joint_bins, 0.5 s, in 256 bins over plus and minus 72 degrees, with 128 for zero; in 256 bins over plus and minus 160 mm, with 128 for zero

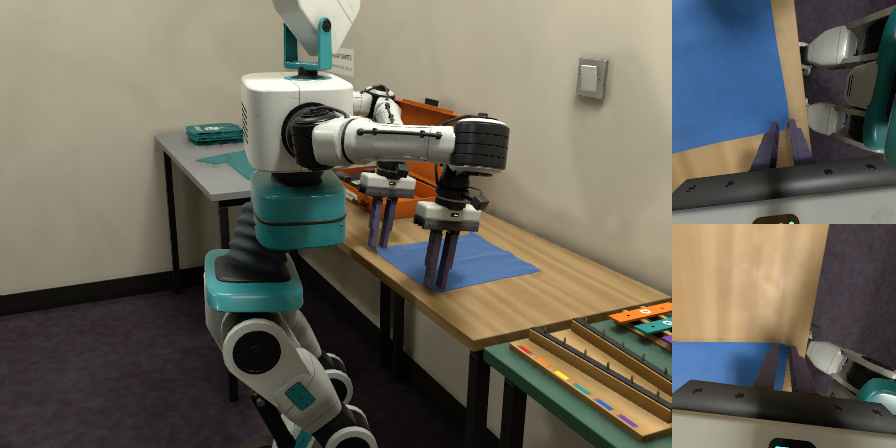R joints 97 48 -112 127 -87 77 -23, 302 -187 21, -16 -3 -99, -97 -18 16, 20. L joints 85 32 -100 131 88 -80 20, 248 85 21, -16 -4 -99, -97 -19 17, 20. Torso joints 297. Base. Camera -155 -1478 576, 18 94 -30, 98 -19 -1

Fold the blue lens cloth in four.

136 133 134 137 138 136 131 79 135 126 137 136 140 123 137 79 128 128 128 128
